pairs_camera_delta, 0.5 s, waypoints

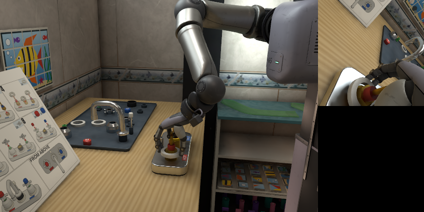R 31 118 795, -1 95 30, -88 -15 45, 46, tips 13 9 105, 21 68 105, 5 69 105, -8 36 47. Base. Camera 396, 1 -96 -29

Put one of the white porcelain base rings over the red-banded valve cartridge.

position x=+2 y=+1 z=+2 rotation rx=-0.5 ry=-0.1 rz=+0.1 grip=-15 thumb thumb_x=+1 thumb_y=+18 thumb_z=-2 index index_x=-2 index_y=-9 index_z=-1 middle middle_x=+0 middle_y=-9 middle_z=-2 ring ring_x=+0 ring_y=+0 ring_z=+0 | base forward=+0 left=+0 turn_left=+0.0
